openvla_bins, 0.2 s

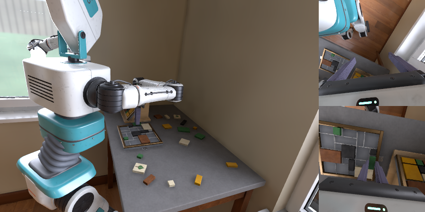R -145 101 1119, -9 93 35, -36 -36 86, 23. L -464 -136 1031, -9 93 35, -84 -26 48, 128. Base. Camera 548, 9 -93 -35

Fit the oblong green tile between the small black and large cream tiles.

127 134 130 128 128 128 28 128 128 128 128 128 128 255 128 128 128
